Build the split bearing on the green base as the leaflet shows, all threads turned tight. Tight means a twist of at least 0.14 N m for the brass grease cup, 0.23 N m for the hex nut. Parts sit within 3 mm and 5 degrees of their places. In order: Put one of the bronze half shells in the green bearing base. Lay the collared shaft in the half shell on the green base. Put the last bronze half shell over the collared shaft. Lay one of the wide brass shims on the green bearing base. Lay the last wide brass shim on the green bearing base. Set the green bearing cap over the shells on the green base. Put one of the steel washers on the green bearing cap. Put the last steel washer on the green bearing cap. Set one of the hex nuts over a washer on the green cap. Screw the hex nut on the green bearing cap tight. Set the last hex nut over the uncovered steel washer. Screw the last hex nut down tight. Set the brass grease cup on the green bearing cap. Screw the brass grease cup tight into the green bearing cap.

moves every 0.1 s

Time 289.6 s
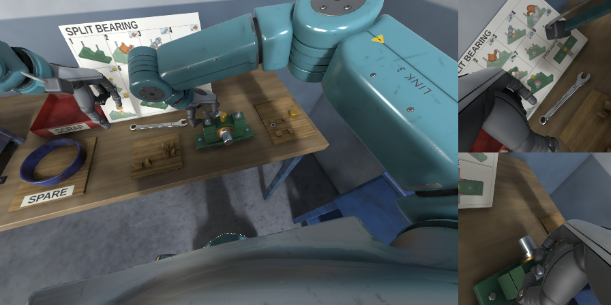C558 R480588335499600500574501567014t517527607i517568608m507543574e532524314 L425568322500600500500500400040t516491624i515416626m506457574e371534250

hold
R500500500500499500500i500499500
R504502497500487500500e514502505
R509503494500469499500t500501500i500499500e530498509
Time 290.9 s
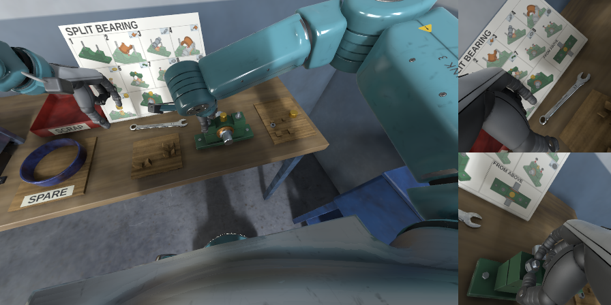C558 R483589333500600500516500599013t517527606i517567608m507543574e549522317 L425568322500600500500500400040t516491624i515416626m506457574e371534250

R500500500500486500500
R500500501500466500500
R500500501500453500500e543498501
R500500500500450500500
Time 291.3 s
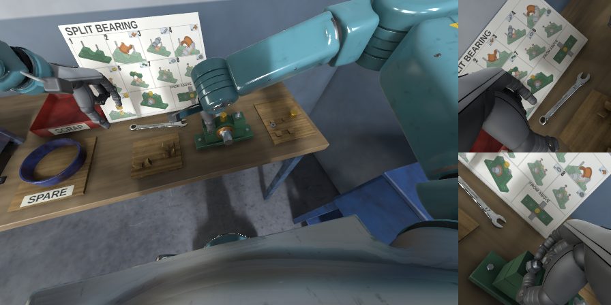C558 R483589333500600500466500594013t517527606i517567608m507543574e559521318 L425567322500600500500500400040t516491624i515416626m506457574e371534250

R499500499500450500500e540501497
R499499499500450501500
R500499500499454501500e522496495
R500500500499460500500e511492496
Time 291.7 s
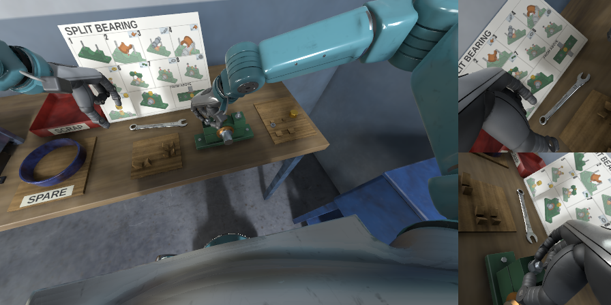C558 R482589333500600500414500551013t517527606i517567608m507543574e573522316 L425567322500600500500500400040t516491624i515416626m506457574e371534250

R499499501500465501500
R499500501500477501500
Rt500501500i500498500
Rt500504500i500495500
